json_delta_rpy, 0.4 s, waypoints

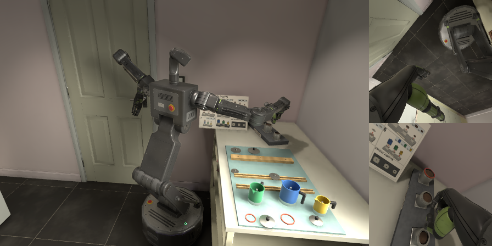R 495 -546 132, 1 0 -100, 91 42 1, 5, tips 18 33 106, 18 62 107, 6 44 74, -10 40 66, -22 39 59. L 25 379 162, -88 -37 -30, -21 -25 94, 96, tips 15 12 123, 21 -106 124, 4 -106 125, -13 -107 122, -28 -104 102. Base. Camera -1056 -831 785, 75 51 -42, 57 -82 2

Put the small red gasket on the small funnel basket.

{"right": {"position": {"x": -126.6, "y": -85.3, "z": -1.0}, "rotation": {"roll": -0.2, "pitch": 0.2, "yaw": 15.5}, "thumb": {"thumb_x": 0.1, "thumb_y": -0.2, "thumb_z": 0.0}, "index": {"index_x": 0.0, "index_y": 0.1, "index_z": 0.0}, "middle": {"middle_x": 0.0, "middle_y": 0.0, "middle_z": 0.1}, "ring": {"ring_x": -0.1, "ring_y": 0.0, "ring_z": -0.2}, "little": {"little_x": 0.2, "little_y": -0.1, "little_z": 0.0}}, "left": {"position": {"x": -0.4, "y": -0.2, "z": 0.1}, "rotation": {"roll": -0.1, "pitch": 0.0, "yaw": 0.0}}, "base": {"forward": -0.1, "left": 0.0, "turn_left": 0.0}}
